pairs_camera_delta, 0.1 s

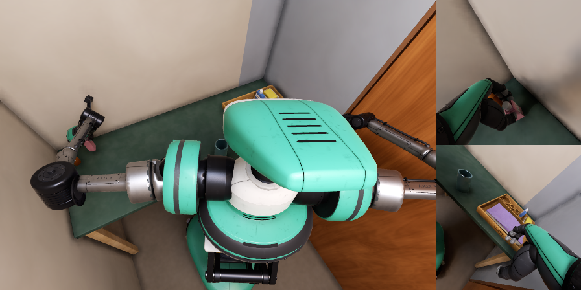R 405 -40 957, -4 53 85, -65 -66 38, 60, tips 15 9 125, 24 85 126, 6 84 126, -10 40 66, -22 39 59. L -582 -23 984, -10 36 93, 97 -19 18, 22, tips 15 -28 124, 24 -65 125, 6 -64 125, -10 -41 58, -22 -41 53. Base. Camera 940, 4 -53 -85

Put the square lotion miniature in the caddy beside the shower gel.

R: position x=+0 y=+0 z=+0 grip=+1 thumb thumb_x=+0 thumb_y=+0 thumb_z=+0 index index_x=+0 index_y=+0 index_z=+0 middle middle_x=+0 middle_y=+0 middle_z=+0 ring ring_x=+0 ring_y=+0 ring_z=+0 little little_x=+1 little_y=+0 little_z=+0 | L: position x=+33 y=-21 z=-10 rotation rx=-0.1 ry=+1.6 rz=+2.5 grip=-15 thumb thumb_x=+2 thumb_y=-21 thumb_z=-7 index index_x=-1 index_y=+10 index_z=-3 middle middle_x=-1 middle_y=+11 middle_z=-4 ring ring_x=+0 ring_y=-1 ring_z=-2 little little_x=+0 little_y=-1 little_z=-2 | base forward=+0 left=+0 turn_left=+0.0
